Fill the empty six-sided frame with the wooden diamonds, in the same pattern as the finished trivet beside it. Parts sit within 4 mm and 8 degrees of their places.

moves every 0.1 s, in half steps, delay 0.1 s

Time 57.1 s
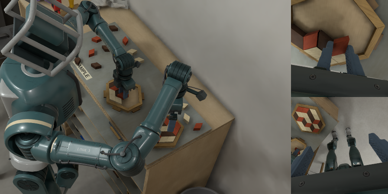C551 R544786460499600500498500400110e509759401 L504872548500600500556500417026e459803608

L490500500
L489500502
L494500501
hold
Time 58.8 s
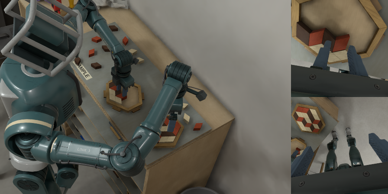C551 R544786460499600500498500400110e509759401 L503868551500600500563500423034e458800610

L522498575500430500500
L527498582500424498500
L527498584500422498500
L527498584500422500503
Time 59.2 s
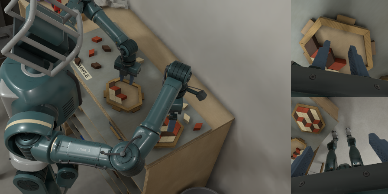C551 R544786460499600500498500400110e509759401 L508867567500600500593500465037e452792613

L527498584500422500500
L527498582500422498500
L527498582500422498500
L527500584500422498500
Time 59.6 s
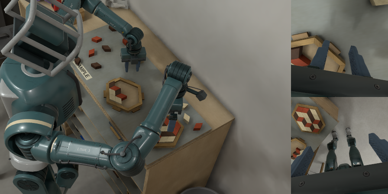C551 R544786460499600500498500400110e508759401 L514867586500600500597500523040e449786614

L527502582500422498500
L526504580500426500500
L523506573500432500500
L518508556500448500500
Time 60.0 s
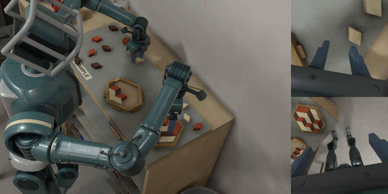C551 R544786460500600500498500400110e508759401 L520868604500600499569501572040e449786614

L510506532502470498500
L506502513502486498500
L501502504
hold
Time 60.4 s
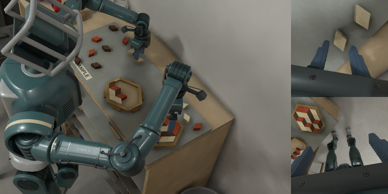C551 R544786460499600500498500400110e508759401 L522869610500600500552500585040e451788614

hold
L500500500
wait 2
L502516502
L502534502
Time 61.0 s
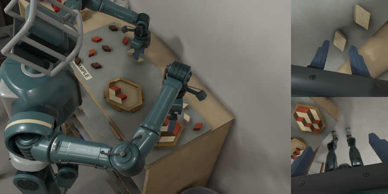C551 R544786460499600500498500400110e509759401 L522869610500600500552500585040e451788614

L500536500
L500526500
L500514500
L500506500500500500481
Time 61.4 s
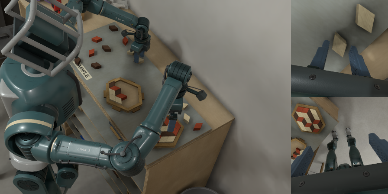C551 R544786460499600500498500400110e509759401 L522876610500600500552500585040e452792613

hold
hold
hold
L500498500
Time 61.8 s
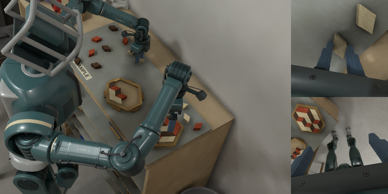C551 R544786460499600500498500400110e509759401 L522877610500600500553500585026e452792613

L500484500
L500468500
L498456498500502500500
L494452489500506500500
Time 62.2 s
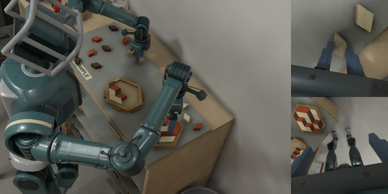C551 R544786460499600500498500400110e509759401 L522873610500600500552500585026e451790613

L482464464500522502500
L467480435500540502500
L454494410500554502500
L446500398500562500500
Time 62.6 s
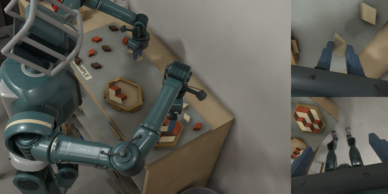C551 R544786460499600500498500400110e509759401 L518866602500600500566500575026e448784615

L443504394500566502500
L445506394498566502500
L448508399498562502500
L455508414500552502500
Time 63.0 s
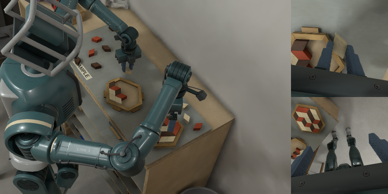C551 R544786460499600500498500400110e509759401 L506866580500600500593500536026e446781615

L468506441500536502500
L485504471500518500500
L494502487500508500500
hold
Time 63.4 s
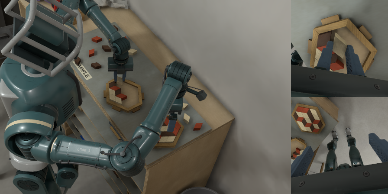C551 R544786460499600500498500400110e509759401 L499867566500600500600500508026e447784615

hold
L500500500
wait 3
L502506500
L502514500
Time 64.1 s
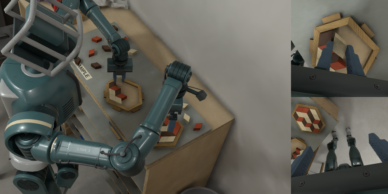C551 R544786460499600500498500400110e509759401 L498867566500600500600500507026e447785615

L502526500
L500532502
L494524499
L488510498
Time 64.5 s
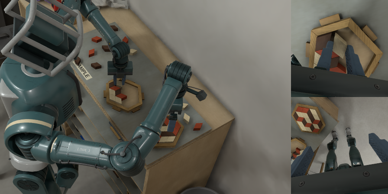C551 R544786460499600500498500400110e509759401 L499872566500600500600500507026e448788614

L491500496
hold
hold
hold
L500500500500500500515
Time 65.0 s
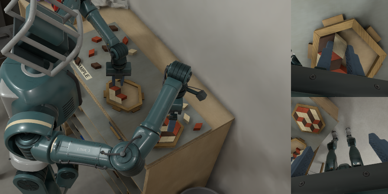C551 R544786460499600500498500400110e509759401 L497873565500600500600500507026e448788614

L500500500500500500508
hold
hold
L500496500
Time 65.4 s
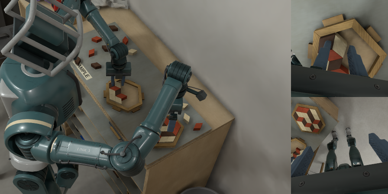C551 R544786460499600500498500400110e509759401 L497873565500600500600500508034e448788614

L500490500
L500482502498498500500
L497476504
L482478521500486500503
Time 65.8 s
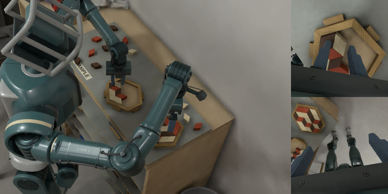C551 R544786460499600500498500400110e509759401 L497871565500600500600500508034e447786614

L458486549500464498500
L435494575500444498505
L419500595500432500500e450380484
L414502600500428500500
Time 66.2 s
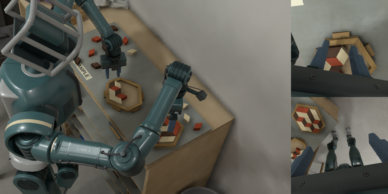C551 R544786460499600500498500400110e509759401 L489868575501600500595500532040e441769615

L419504593500434498500
L437504574500448500500
L463504544500468500500
L484504519500486500500
